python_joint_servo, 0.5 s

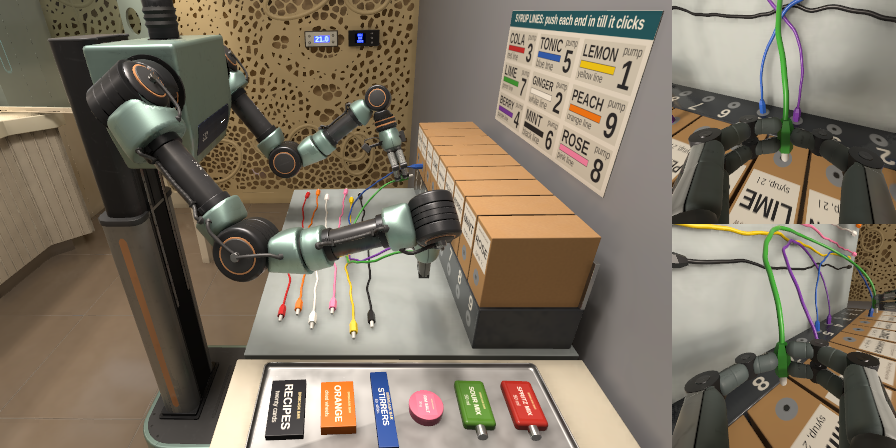R joints 34 18 74 62 -102 -79, 593 -208 143, 7 71 -70, 2 71 71, 8, tips 0 -14 130, 12 11 131, -12 11 131. L joints 30 -5 98 12 -110 -80, 592 144 162, 28 -28 -92, 0 96 -29, 8, tips 0 14 130, 12 -11 131, -12 -11 131. Torso joints 722. Base. Camera 448 -915 592, -4 88 -47, 100 3 -3
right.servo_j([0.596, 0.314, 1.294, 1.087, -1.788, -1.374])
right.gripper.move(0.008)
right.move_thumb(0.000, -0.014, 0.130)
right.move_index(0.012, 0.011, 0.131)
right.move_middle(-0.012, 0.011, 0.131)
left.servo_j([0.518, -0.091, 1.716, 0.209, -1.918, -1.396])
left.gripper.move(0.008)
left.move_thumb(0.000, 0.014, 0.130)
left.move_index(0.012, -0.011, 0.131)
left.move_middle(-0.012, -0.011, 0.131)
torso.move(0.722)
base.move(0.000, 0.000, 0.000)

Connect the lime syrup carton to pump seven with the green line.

right.servo_j([0.648, 0.172, 0.947, 0.948, -1.597, -1.672])
right.gripper.move(0.000)
right.move_thumb(0.000, 0.006, 0.116)
right.move_index(0.012, -0.006, 0.120)
right.move_middle(-0.012, -0.007, 0.119)
left.servo_j([0.746, -0.222, 1.267, -0.168, -1.930, -1.543])
left.gripper.move(0.000)
left.move_thumb(0.000, -0.004, 0.116)
left.move_index(0.012, 0.005, 0.121)
left.move_middle(-0.012, 0.006, 0.120)
